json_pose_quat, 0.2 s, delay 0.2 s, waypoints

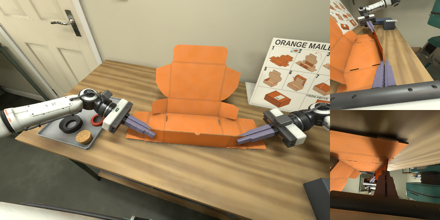R 431 -222 851, -27 87 -41, -96 -24 12, 2. L 412 101 850, -16 -90 -41, -98 12 12, 2. Base. Head 9 49. Camera 148 12 1296, 65 10 -75, 15 -99 0
{"right": {"position": [0.431, -0.222, 0.851], "rotation": [0.296, -0.640, 0.542, 0.458], "gripper": 0.002}, "left": {"position": [0.412, 0.101, 0.850], "rotation": [0.440, 0.578, -0.607, 0.321], "gripper": 0.002}, "base": [0.000, 0.000, 0.000], "head": [0.149, 0.851]}

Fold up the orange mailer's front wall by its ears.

{"right": {"position": [0.428, -0.219, 0.855], "rotation": [0.304, -0.796, 0.356, 0.383], "gripper": 0.000}, "left": {"position": [0.409, 0.097, 0.854], "rotation": [0.366, 0.403, -0.774, 0.323], "gripper": 0.000}, "head": [0.148, 0.850]}
